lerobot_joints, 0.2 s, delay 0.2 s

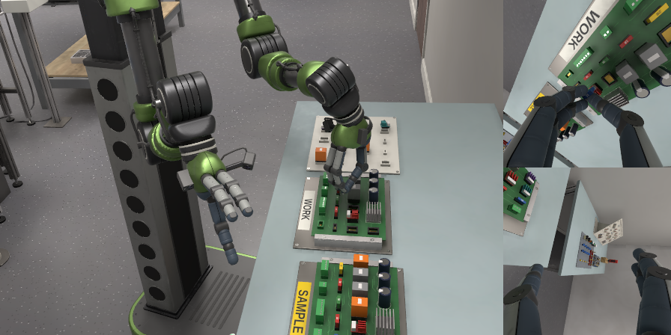R joints 44 6 129 1 -109 -1, 460 -583 257, 67 -62 -41, 30 -28 91, 126, tips 0 -75 146, 12 74 147, -12 74 147. L joints -44 32 75 -27 -100 -87, 525 -193 100, -3 -29 -95, 61 75 -25, 0, tips 0 9 145, 12 -8 147, -12 -5 146. Torso joints 693. Base. Camera 775 -1138 787, -37 75 -54, 91 40 -8
{"right_j1.pos": 44.0, "right_j2.pos": 6.0, "right_j3.pos": 128.8, "right_j4.pos": 0.5, "right_j5.pos": -108.7, "right_j6.pos": -0.6, "right_grip.pos": 100, "right_thumb_x.pos": 0.0, "right_thumb_y.pos": -74.9, "right_thumb_z.pos": 145.6, "right_index_x.pos": 11.5, "right_index_y.pos": 73.7, "right_index_z.pos": 146.7, "right_middle_x.pos": -11.5, "right_middle_y.pos": 73.7, "right_middle_z.pos": 146.7, "left_j1.pos": -44.5, "left_j2.pos": 32.0, "left_j3.pos": 74.5, "left_j4.pos": -26.6, "left_j5.pos": -99.8, "left_j6.pos": -86.7, "left_grip.pos": 0, "left_thumb_x.pos": 0.0, "left_thumb_y.pos": 9.1, "left_thumb_z.pos": 145.5, "left_index_x.pos": 11.5, "left_index_y.pos": -7.6, "left_index_z.pos": 146.7, "left_middle_x.pos": -11.5, "left_middle_y.pos": -5.1, "left_middle_z.pos": 146.0, "t1.pos": 693.3, "forward.pos": 0.0, "left.pos": 0.0, "turn_left.pos": 0.0}

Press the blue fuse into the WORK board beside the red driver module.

{"right_j1.pos": 43.9, "right_j2.pos": 5.9, "right_j3.pos": 129.0, "right_j4.pos": 0.5, "right_j5.pos": -108.8, "right_j6.pos": -0.5, "right_grip.pos": 100, "right_thumb_x.pos": 0.0, "right_thumb_y.pos": -74.8, "right_thumb_z.pos": 145.6, "right_index_x.pos": 11.5, "right_index_y.pos": 73.6, "right_index_z.pos": 146.8, "right_middle_x.pos": -11.5, "right_middle_y.pos": 73.6, "right_middle_z.pos": 146.8, "left_j1.pos": -48.2, "left_j2.pos": 38.7, "left_j3.pos": 56.6, "left_j4.pos": -26.4, "left_j5.pos": -91.3, "left_j6.pos": -77.8, "left_grip.pos": 0, "left_thumb_x.pos": 0.0, "left_thumb_y.pos": 6.6, "left_thumb_z.pos": 144.4, "left_index_x.pos": 11.5, "left_index_y.pos": -3.3, "left_index_z.pos": 145.0, "left_middle_x.pos": -11.5, "left_middle_y.pos": -5.2, "left_middle_z.pos": 146.0, "t1.pos": 693.3, "forward.pos": 0.0, "left.pos": 0.0, "turn_left.pos": 0.0}
